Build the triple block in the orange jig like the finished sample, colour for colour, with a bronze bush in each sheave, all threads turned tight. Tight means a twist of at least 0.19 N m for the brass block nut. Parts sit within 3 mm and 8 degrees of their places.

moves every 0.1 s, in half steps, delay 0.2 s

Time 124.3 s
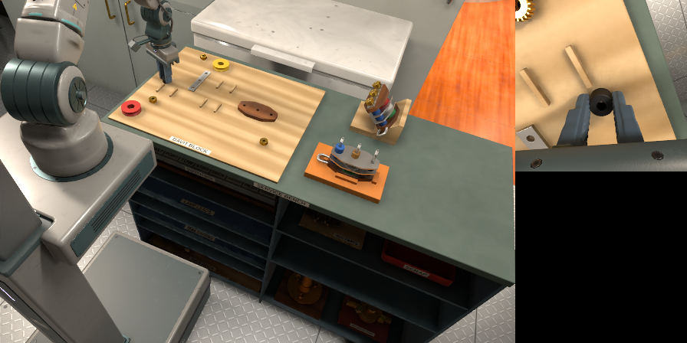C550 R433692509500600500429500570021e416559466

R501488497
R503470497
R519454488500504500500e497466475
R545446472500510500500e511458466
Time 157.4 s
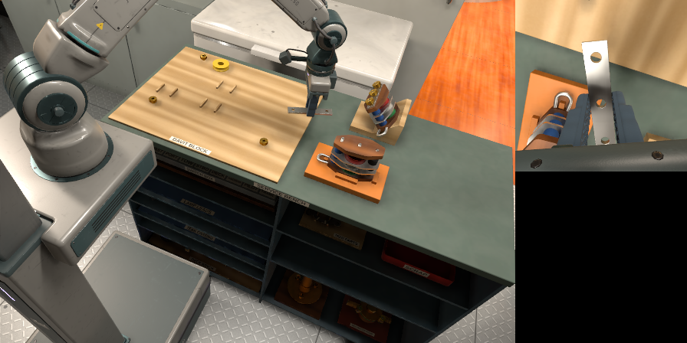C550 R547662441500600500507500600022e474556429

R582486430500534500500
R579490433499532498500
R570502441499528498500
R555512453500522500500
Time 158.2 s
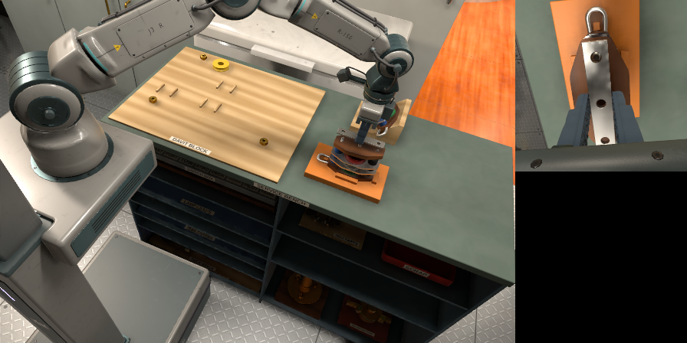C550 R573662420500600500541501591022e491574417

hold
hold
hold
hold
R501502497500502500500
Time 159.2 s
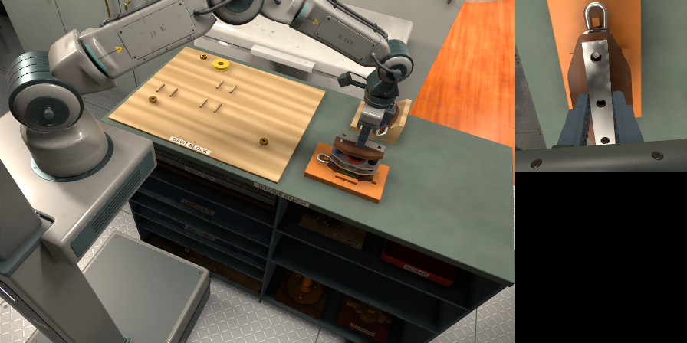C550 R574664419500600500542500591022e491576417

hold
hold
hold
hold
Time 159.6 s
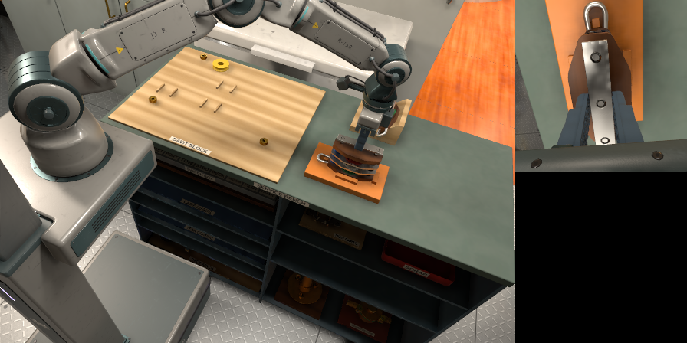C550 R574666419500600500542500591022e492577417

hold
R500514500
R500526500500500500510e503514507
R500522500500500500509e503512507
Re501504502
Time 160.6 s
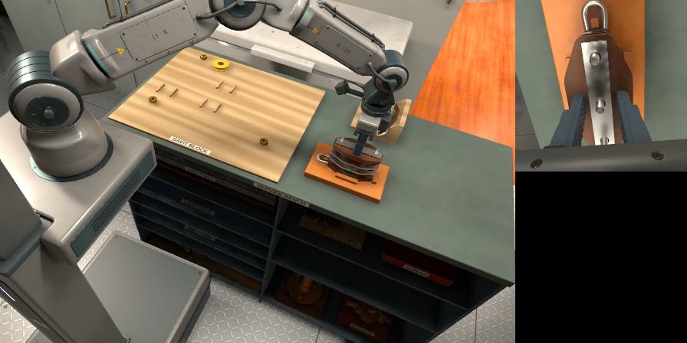C550 R574670419500600500542500591031e492579418

R498458501500498500500
R488446507500486500500
R473450513500472500510
R458464518500456500500
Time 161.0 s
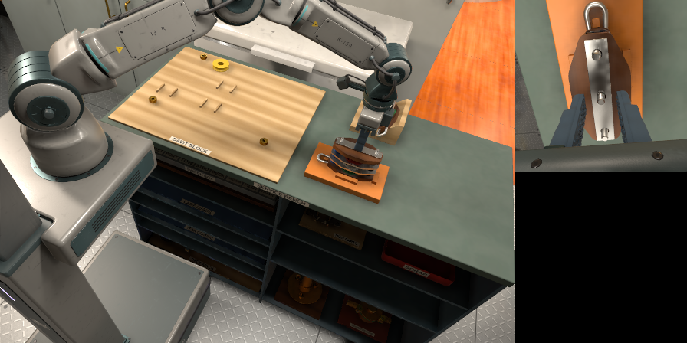C550 R573663420500600500538500593031e490574418

R447478523500444500500
R442490522500438500500
R442496522501436502500
R441498525499436503500
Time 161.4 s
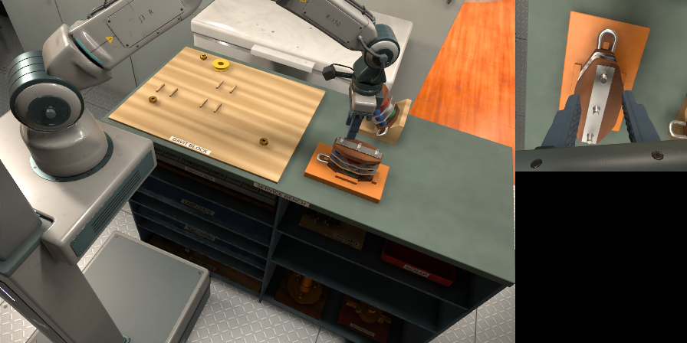C550 R563657424501600500501500600041e483561419

R441500525498438501500
R441504525500438500500
R443508524501438502500
R445512523501438502500
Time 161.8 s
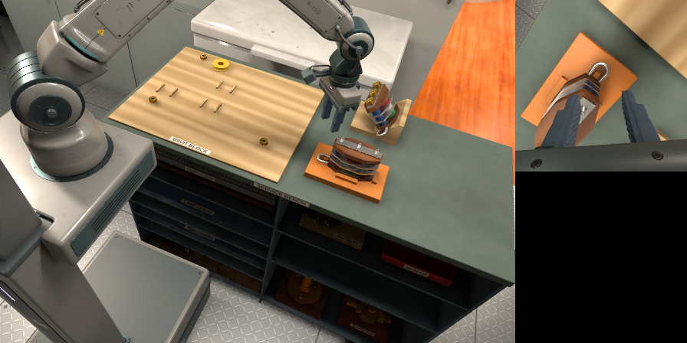C550 R550657429500600500455500590041e476552418

R445518523500438500500
R444524521500438500500
R448528520500436500500
R451534519498436501500
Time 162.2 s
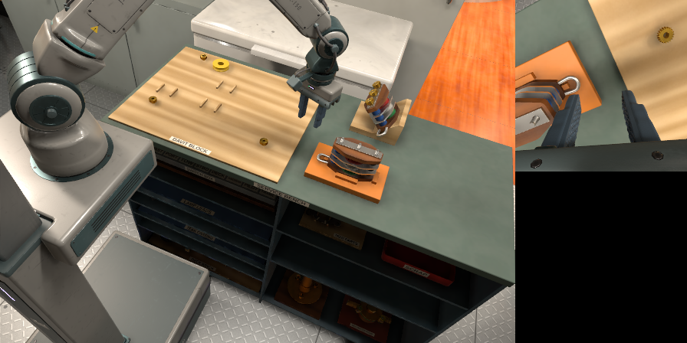C550 R540660433500600500424500565041e473548417

R454538520498438501500
R456542519501438502500
R458544518501438502500
R459544516500438500500
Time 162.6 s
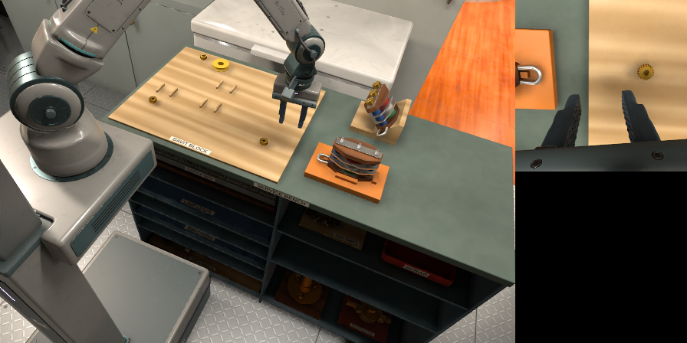C550 R529668437500600500403500523041e471546416

R459544516500438500500
R459546516500438500500
R463546516500442500500
R469540514500460500500e509516514
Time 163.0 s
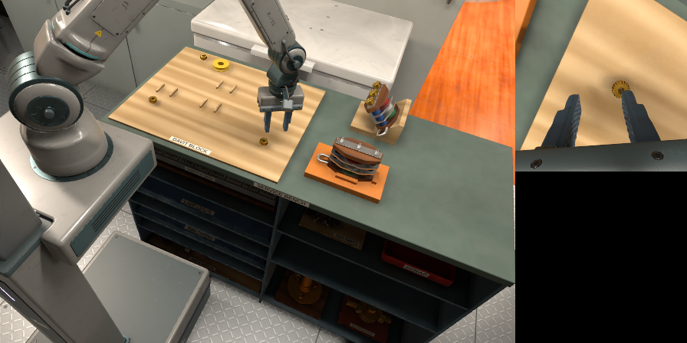C550 R519679441500600500404500471041e474549416

R476530509500480500500e505514518
R487518505
hold
hold
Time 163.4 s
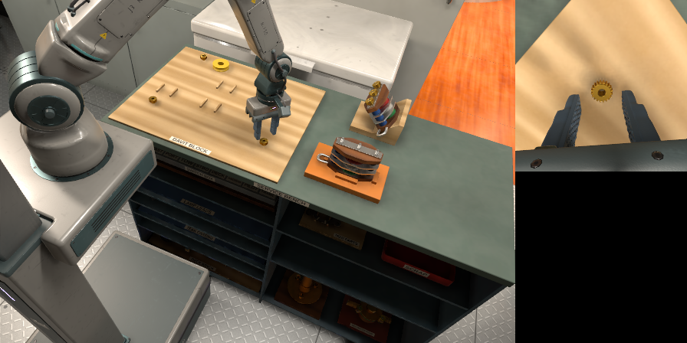C550 R514685443500600500412500453041e475552418

hold
R500514500
R502530499
R502534499
R502526499
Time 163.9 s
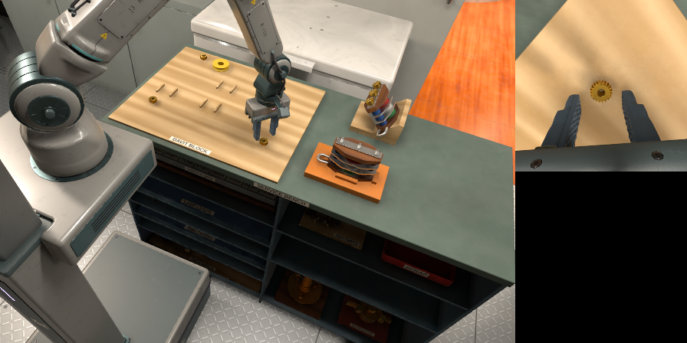C550 R514687443500600500411500453041e477554419

hold
R500504500
R500500500
R500500500500500500460
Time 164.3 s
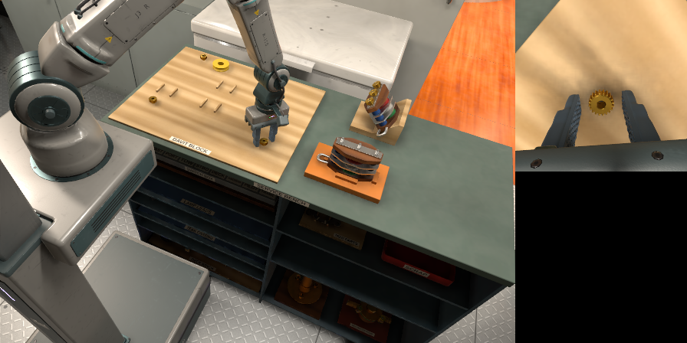C550 R515692443500600500411500453041e479556420

hold
hold
hold
R500488500
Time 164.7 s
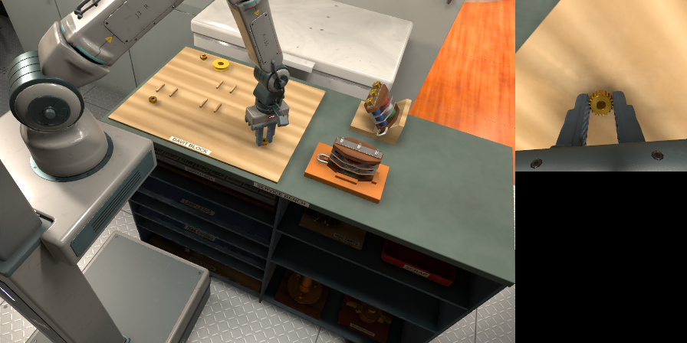C550 R515692443500600500411500453023e479556420

R500470500
R509448495500496500500
R525430488500488500500
R548424480501480502500
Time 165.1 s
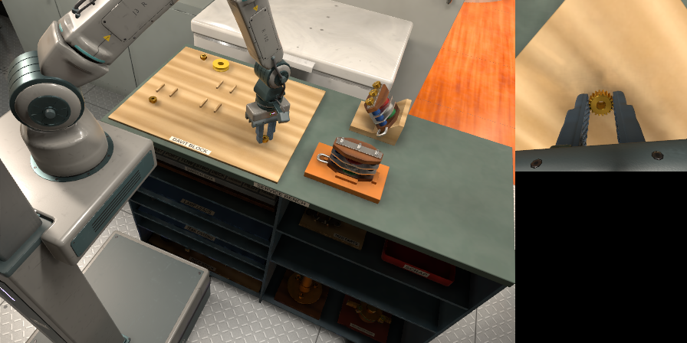C550 R515686443500600500412500453023e476553418

R567428472501476502500
R578438468500476500500
R583444466500476500500
R585450463500474500500
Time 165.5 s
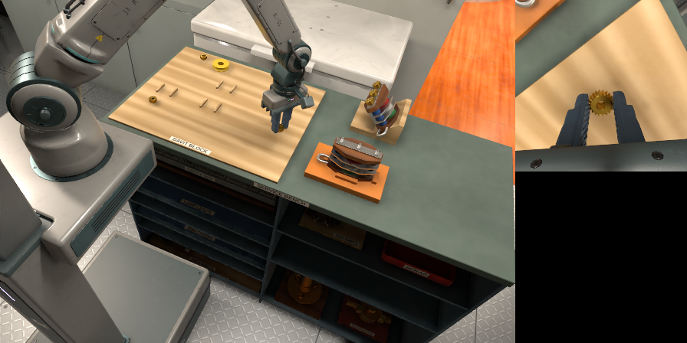C550 R526672438500600500419500441023e476548410

R586452463500474500500
R588454462500474500500
R589456464500474500500
R591462463499474498500
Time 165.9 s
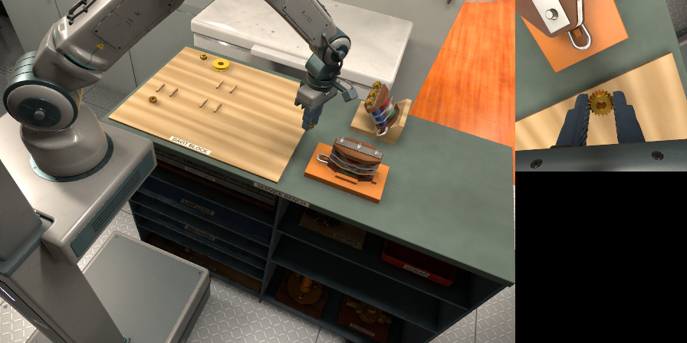C550 R547660430499600500434500425023e481552400

R593468462499476498500
R593478462500476500500
R592490461500476500500
R583500466500478500500
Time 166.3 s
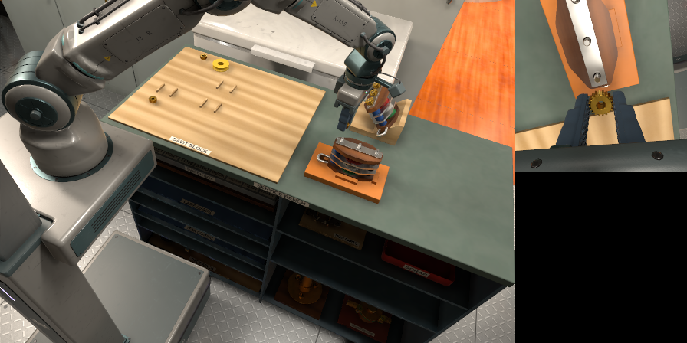C550 R566653422499600500449500414023e489562395

R572506470499482498500
R554512479499488498500
R532516488
R515514494
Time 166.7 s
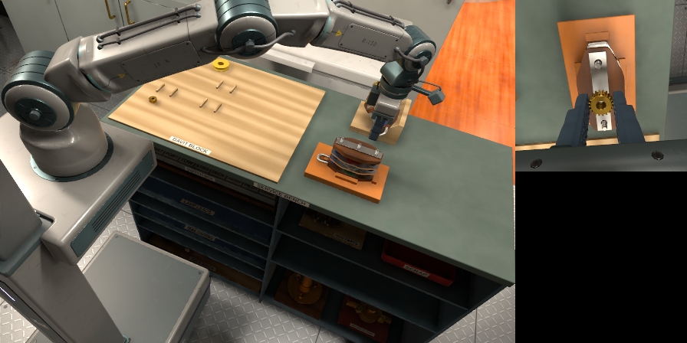C550 R582655416499600500461500408023e498580395

R506506498
hold
hold
R502512499
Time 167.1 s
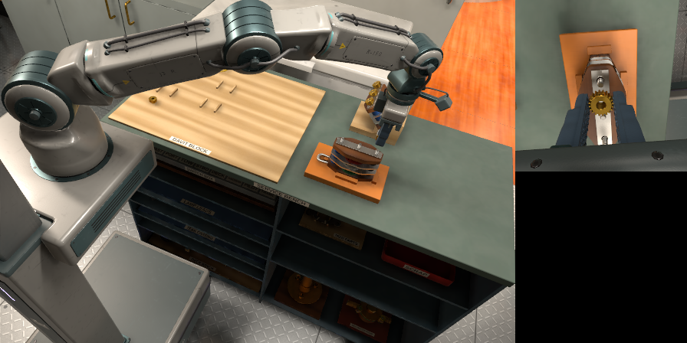C550 R584657415500600500461500408023e499584395

R506524498
R506530498
R502524499
R500516500
R500510500
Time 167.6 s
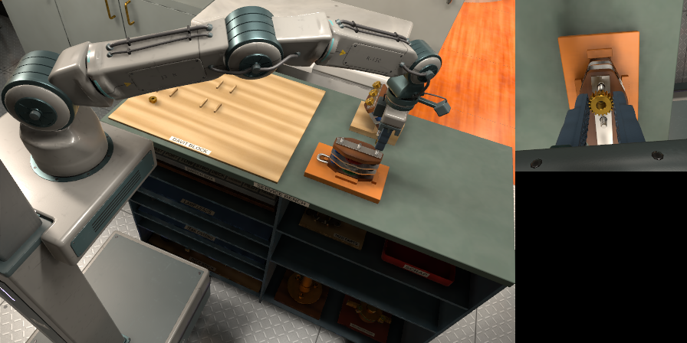C550 R585661415500600500461500408023e500587395

R500508500
R497508499
R498506501
R500502500
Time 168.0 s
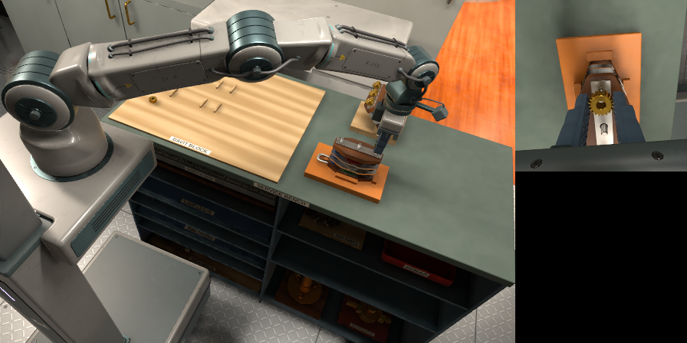C550 R585664415500600500461500408023e501588395

hold
hold
R500504500
R500508500502506499500
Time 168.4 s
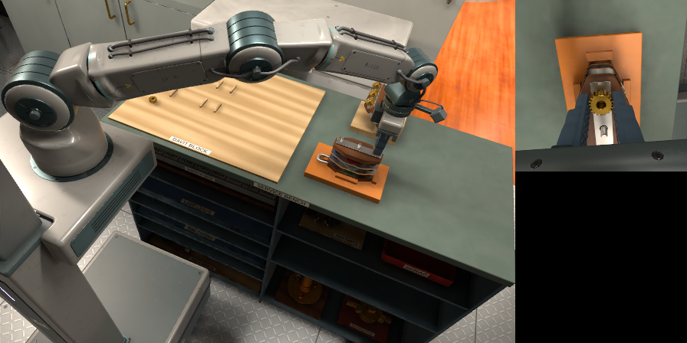C550 R585664414500600500461500408022e501588395

R500508500502544499500
R500504500500586500500
R500504500500608500500
R500504500499612498500
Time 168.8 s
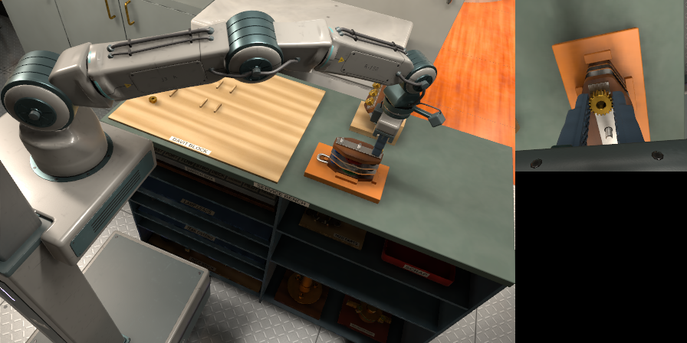C550 R585665414500600500435500424022e501589396

R498504501500612500500
R498504501500612500500
R498504501500612500500
R498504501500614500500
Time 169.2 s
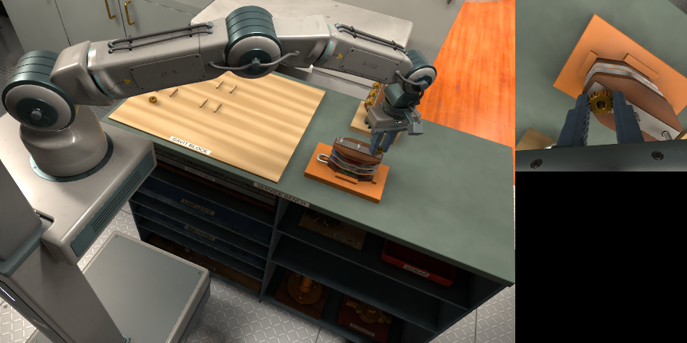C550 R585665414500600500400500496022e500587398

R498504501500614500500
R498504501500612500500
R498504501500612500500
R498504501500612500500
